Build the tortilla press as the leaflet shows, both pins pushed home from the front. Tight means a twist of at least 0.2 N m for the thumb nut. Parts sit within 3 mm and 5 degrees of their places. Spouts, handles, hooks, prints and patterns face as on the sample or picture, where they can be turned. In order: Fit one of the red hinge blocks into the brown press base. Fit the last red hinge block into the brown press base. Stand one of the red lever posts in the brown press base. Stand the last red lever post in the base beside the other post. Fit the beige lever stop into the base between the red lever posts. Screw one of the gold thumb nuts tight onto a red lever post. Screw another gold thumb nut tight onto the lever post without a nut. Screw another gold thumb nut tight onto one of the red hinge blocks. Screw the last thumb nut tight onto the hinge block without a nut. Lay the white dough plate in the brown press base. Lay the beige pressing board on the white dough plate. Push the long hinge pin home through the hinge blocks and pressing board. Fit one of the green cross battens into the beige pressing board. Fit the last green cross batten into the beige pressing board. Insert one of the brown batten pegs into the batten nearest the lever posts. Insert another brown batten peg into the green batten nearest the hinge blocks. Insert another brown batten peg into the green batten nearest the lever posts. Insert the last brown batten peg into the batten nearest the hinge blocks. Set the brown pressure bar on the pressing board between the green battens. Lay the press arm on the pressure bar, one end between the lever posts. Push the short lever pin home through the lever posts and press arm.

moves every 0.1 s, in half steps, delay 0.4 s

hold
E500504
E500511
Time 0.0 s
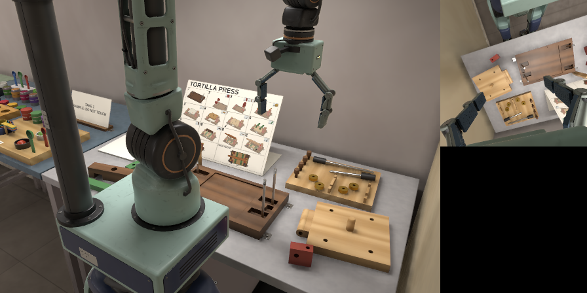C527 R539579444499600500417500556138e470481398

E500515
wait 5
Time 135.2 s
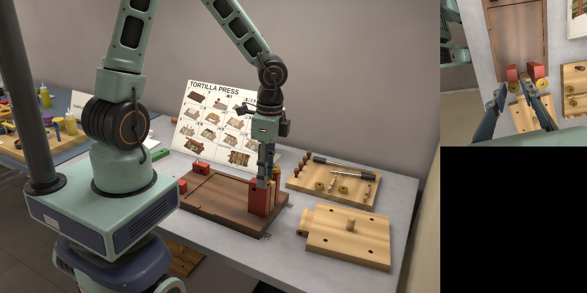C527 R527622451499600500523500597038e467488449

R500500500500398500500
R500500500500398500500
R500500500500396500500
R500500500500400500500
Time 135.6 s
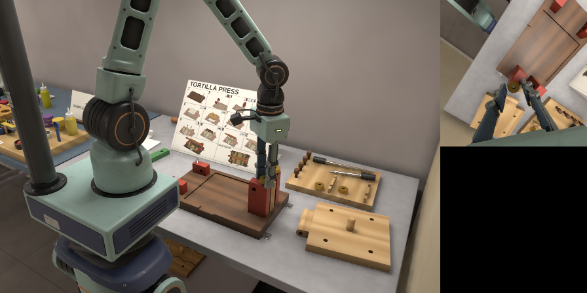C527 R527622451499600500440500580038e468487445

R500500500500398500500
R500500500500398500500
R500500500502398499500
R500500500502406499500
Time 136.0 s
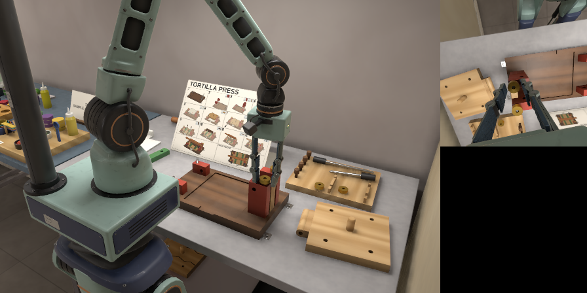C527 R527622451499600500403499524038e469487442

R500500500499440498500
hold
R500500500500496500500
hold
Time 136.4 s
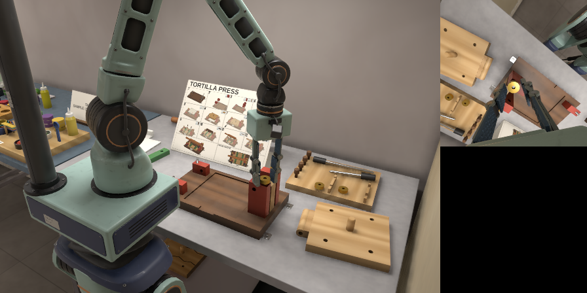C527 R527622451499600501418500443038e470487439

R500500500
R498500501500502500481
R500500500500506500500
R500500500500516500500
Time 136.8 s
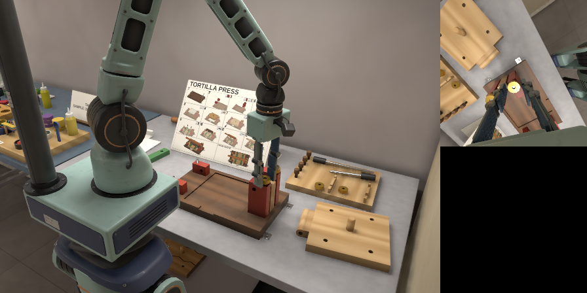C527 R527622451500600500424500435038e470487438

R500500500500550500500
R500500500500588500500
R500500500500606500500
R500500500501608502500
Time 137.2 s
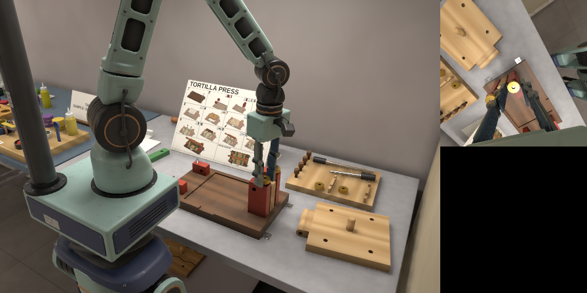C527 R527622451500600500421500439028e470487439

R500500500501610502500
R500500500500608500500e495502522
R500500500500608500500
R500500500501610502500
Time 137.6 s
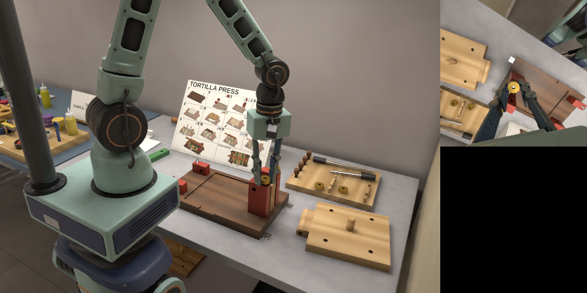C527 R527622451500600500400500509027e469487441

R500500500503610501500
R500500500502608499500
R500500500501610502500
R500500500501610502500
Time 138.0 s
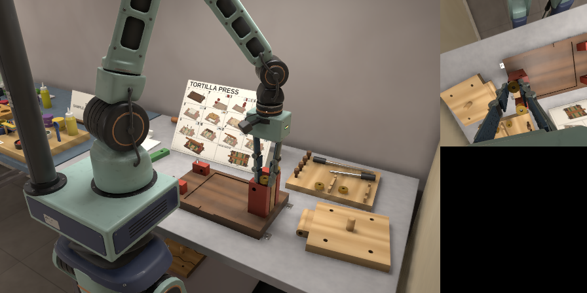C527 R527622451500600500431500572027e468487445

R500500500502610499500
R500500500502608499500
R500500500502610499500e494508532
R500500500502610499500
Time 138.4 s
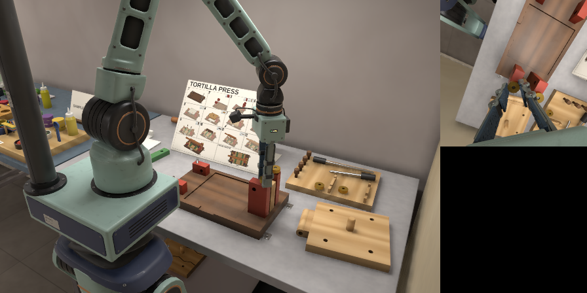C527 R527622451500600500517500599027e467488450

R500500500502608499500
R500500500502606499500
R500500500502610499500
R500500500502610499500
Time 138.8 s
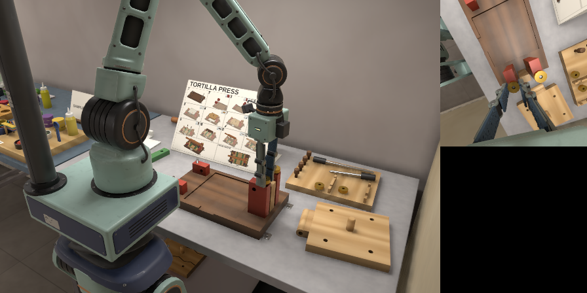C527 R527622451499600500585501553027e466490457

R500500500500610500500
R500500500500608500500
R500500500500606500500e489532557
R500500500500602500500
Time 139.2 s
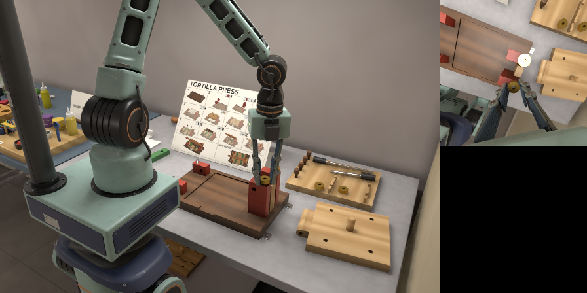C527 R527622451499600500599501484027e464493465

R500500500500562500500
hold
hold
hold
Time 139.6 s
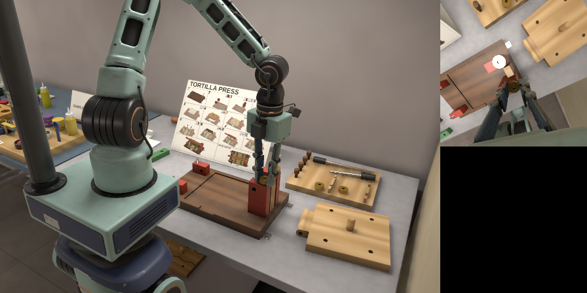C527 R527622451499600501556501417027e462499476

R500500500500496500511
R500500500500486500500
R500500500500452500500
R500500500499418498500
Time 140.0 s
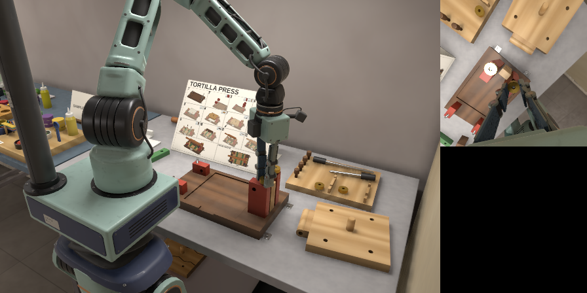C527 R527622451500600501540501408027e462500478

R500500500499400498500
R499500498500400500500
R500500500500400500500
R500500500500400500500
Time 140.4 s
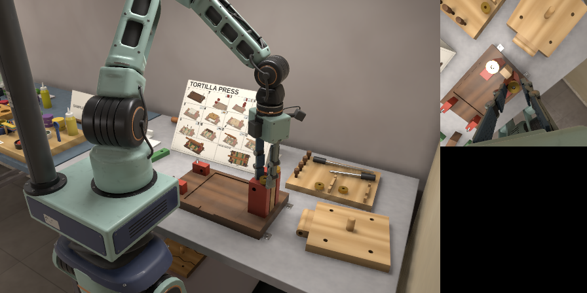C527 R527622451500600500562501421038e463497473

R500500500500398500500
R500500500500400500500
R500500500500398500500
R500500500499398498500
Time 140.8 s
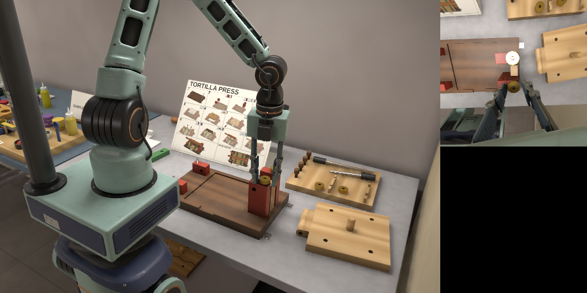C527 R527622451500600500600500496038e464492462

R500498500500398500500
R500498500500400500500
R502500499500398500500
R500502500500398500500
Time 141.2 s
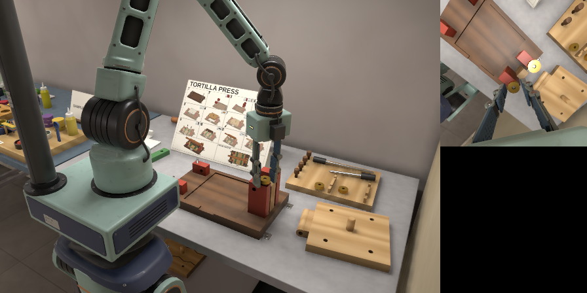C527 R527622451500600500574500567038e466489454

R500500500500400500500
R498500501500398500500
R500500500500400500500
R500500500500400500500
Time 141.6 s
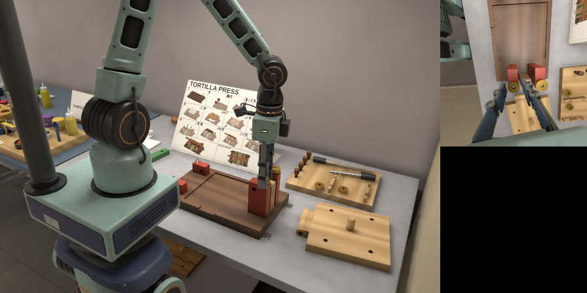C527 R527622451500600501516499599038e468488448

R500500500500400500500
R500500500499400498500
R500500500499400498500
R500500500500396500500
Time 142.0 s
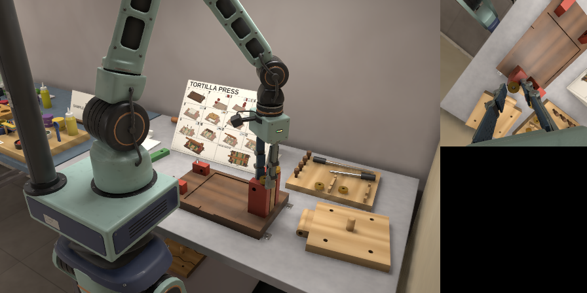C527 R527622451499600501443499582038e469487444

R500500500500400500500
R500500500500400500500
R500500500500400500500
R500500500500404500500
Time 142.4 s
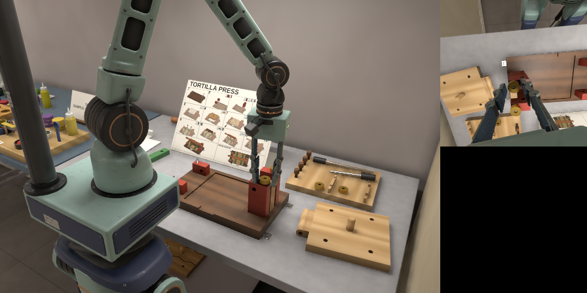C527 R527622451500600500402500518038e470487441

R500500500500440500500
hold
hold
hold
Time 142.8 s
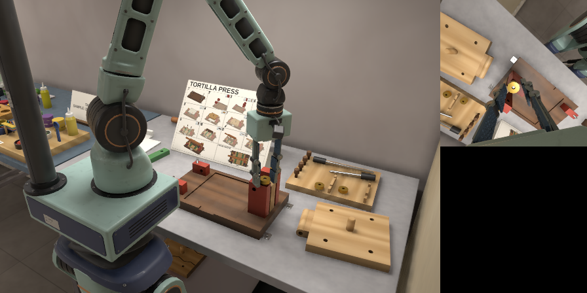C527 R527622451499600500416499445038e471487438

R500500500500504500480
R500500500500514500500
R500500500500548500500e496500512
R500500500500584500500
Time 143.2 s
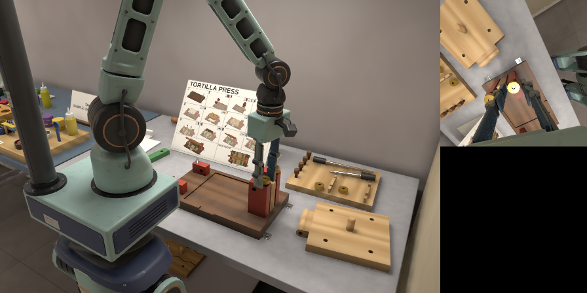C527 R527622451499600500427499432039e471487438

R500500500500600500500
R500500500500602500500
R500500500500602500500
R500500500500604500500
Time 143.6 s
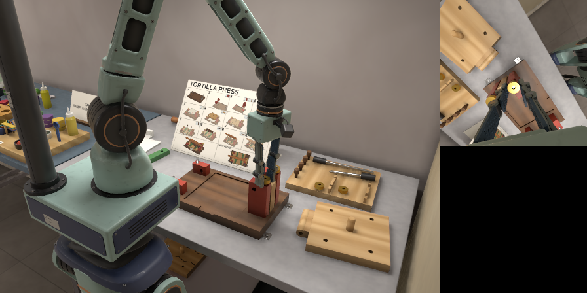C527 R527622451499600500408499461028e470487440

R500500500500604500500
R500500500500604500500
R500500500500602500500
R500500500500602500500
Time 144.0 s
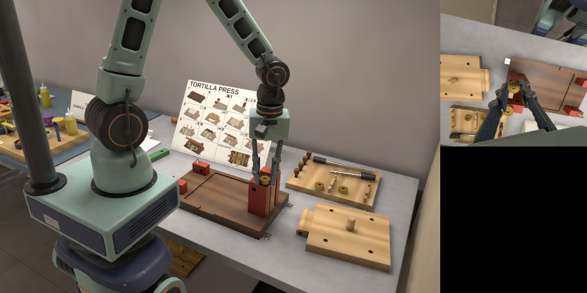C527 R527622451499600500407499538028e469487443

R500500500500602500500
R500500500500602500500e495504525
R500500500500602500500
R500500500500604500500
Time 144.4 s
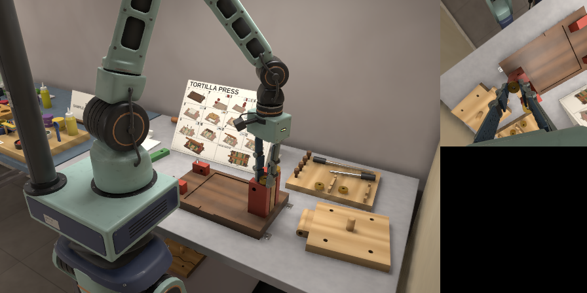C527 R527622451500600500452500588028e468487446

R500500500500602500500
R500500500500604500500
R500500500500604500500
R500500500500598500500
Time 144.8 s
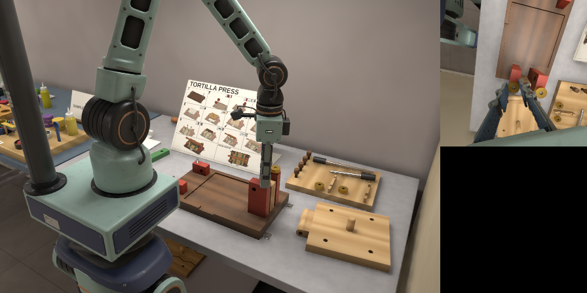C527 R527622451500600500537500593028e467488451

R500500500500574500500
R500500500500548500500
R500500500500536500500e496508519
R500500500500534500500
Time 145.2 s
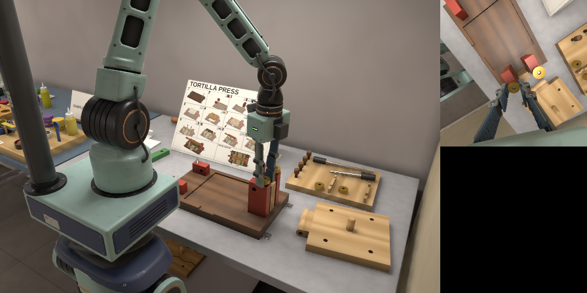C527 R527622451499600500587501549028e466490457

R500500500500524500500
R500500500500516500500
R500500500500512500500
R500500500500512500500
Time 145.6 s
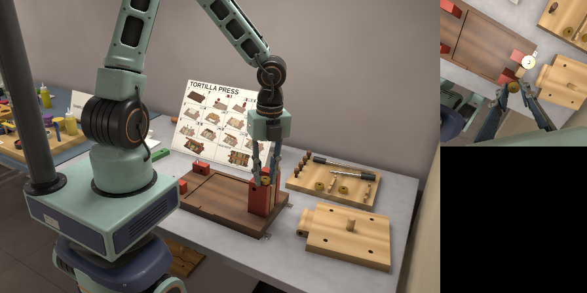C527 R527622451499600500599501513028e465491461

R500500500500512500500
R500500500500512500500
R500500500500520500500
R500500500500530500500
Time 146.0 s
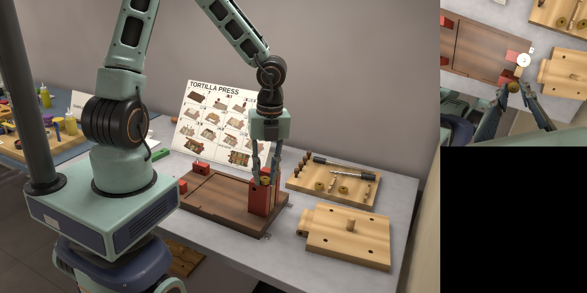C527 R527622451499600500600501500028e465492462

R500500500500534500500
R500500500500534500500
R500500500500496500500
hold
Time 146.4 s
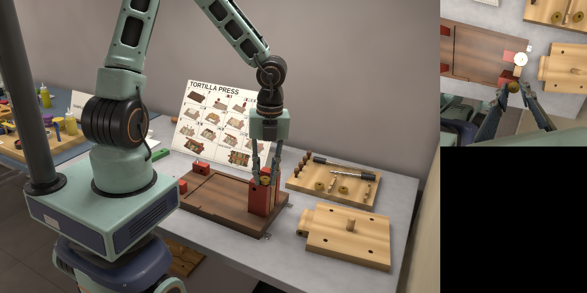C527 R527622451499600500599501484028e464493464

hold
hold
hold
R500500500500510500500
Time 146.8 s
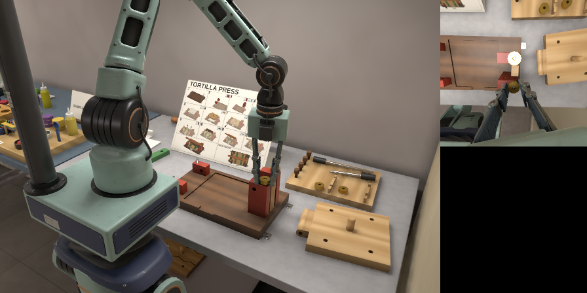C527 R527622451499600500598501479028e464493464

R500500500500520500500
R500500500500516500500
R500500500500508500500
hold
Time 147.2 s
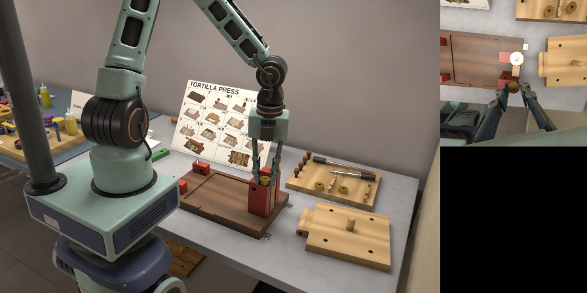C527 R527622451499600500597501477028e464493465

hold
R500500500500502500523
hold
hold
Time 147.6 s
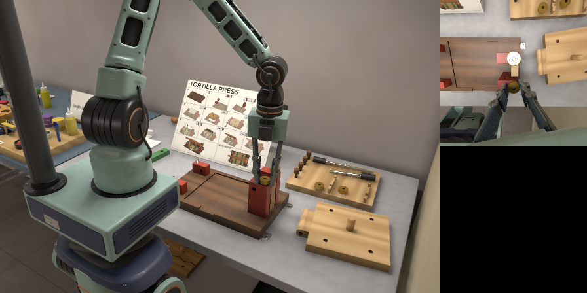C527 R527622451499600500596501471028e464493466

hold
hold
hold
hold
hold
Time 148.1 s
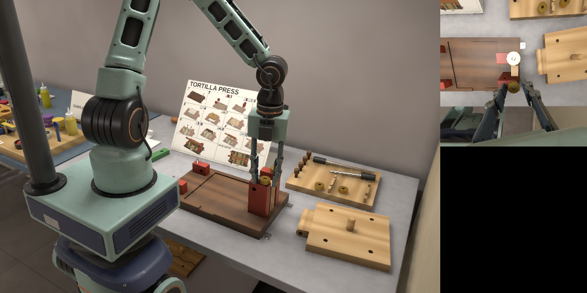C527 R527622451499600500595501470051e464493466

R500482500
R503464501500498500500
R520446509500486500500
R542442518500470500500
R569470530498454501500
R589502538498442501500
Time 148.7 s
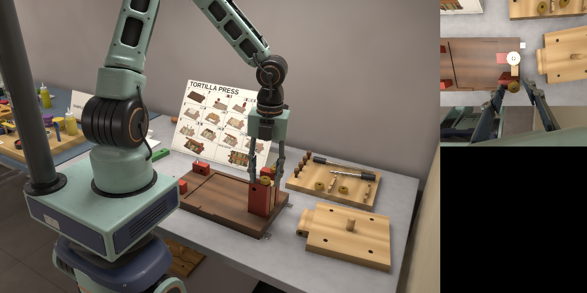C527 R527620451499600500595501470051e462492464

R599524544500436500500
R599528544502434499500
R596528543502434499500
R596528543502436499500
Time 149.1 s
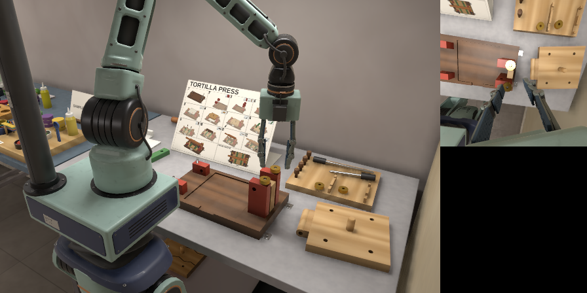C527 R541612457499600499600501503051e468495466

R599528544502434499500
R599528544502434496500
R596528543502436496500
R596532543502436499500
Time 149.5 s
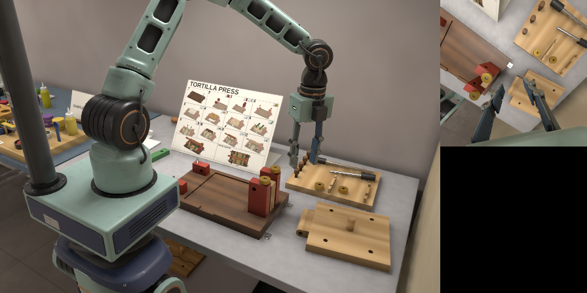C527 R560617465498600499589502545051e487506470

R583546537502446499500
R565560527502458496500
R537554517502476496500
R514542507501490497500
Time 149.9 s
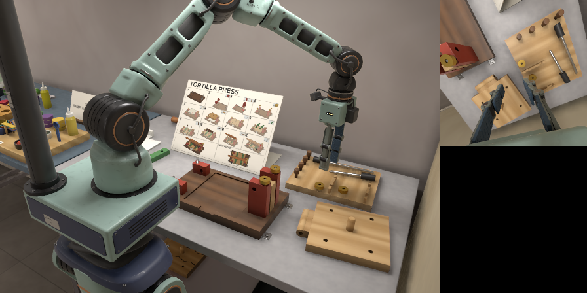C527 R581623474499600499557501582051e504521470

R504524502
R501506502502500499500
R500500500
hold
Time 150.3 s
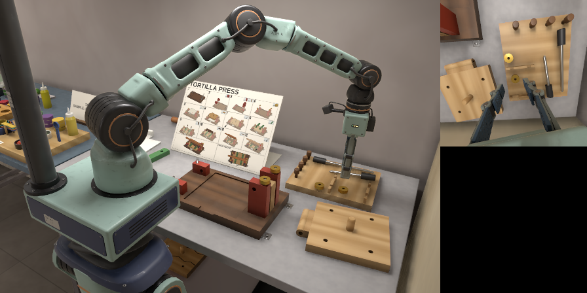C527 R593634479499600499534501594051e513534469

hold
hold
hold
hold
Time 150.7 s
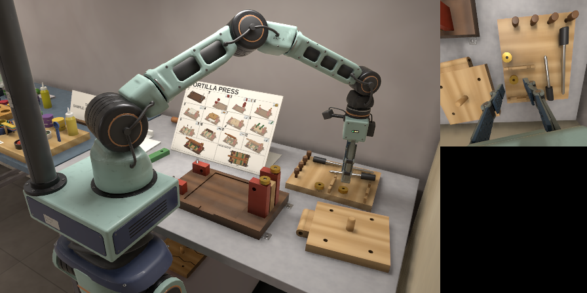C527 R593636479499600500533500594051e513534469

R500516500
R501532502
R500546500
R500548500e506526510
R500544500
R501534502
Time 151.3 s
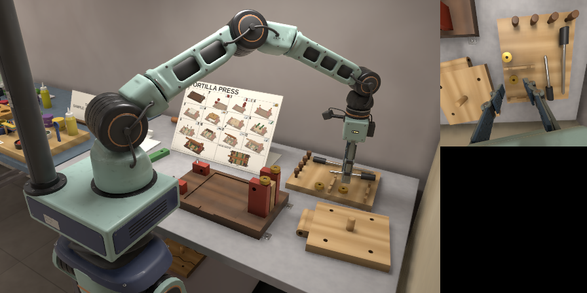C527 R593640480499600500533500594051e513536469

R500520500
hold
hold
hold
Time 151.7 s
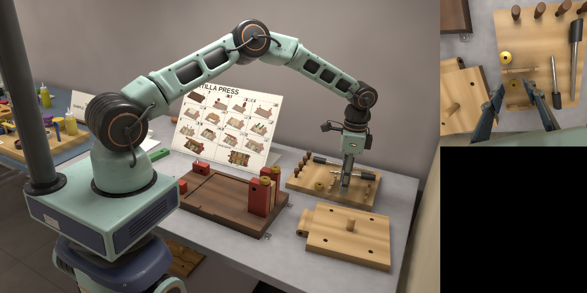C527 R593648480499600500533500594051e515541471

R500500500500500500460
R500500500500500500460
R500500500500500500460
R500500500500500500460
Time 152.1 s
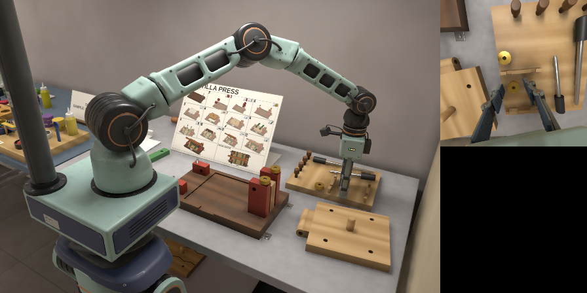C527 R593650480499600500533500594051e515541471

hold
hold
hold
hold
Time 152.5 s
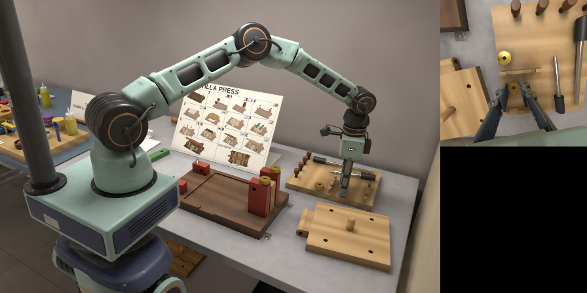C527 R593650480499600500533500594027e515541471

R500484500
R496466500500496500500
R475452506500482500500
R454450513500464500500
R432462520500446500500
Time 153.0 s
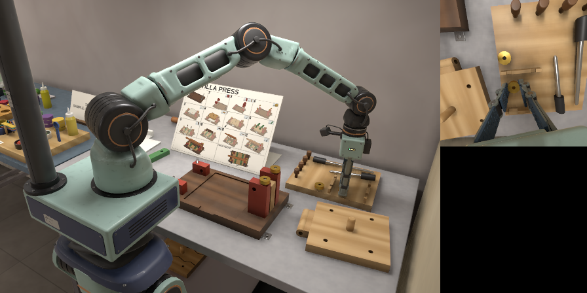C527 R593648480499600500533500594027e515541471

R419480521498436501500
R412490523498432501500
R412492523498432501500
R410492522500430500500
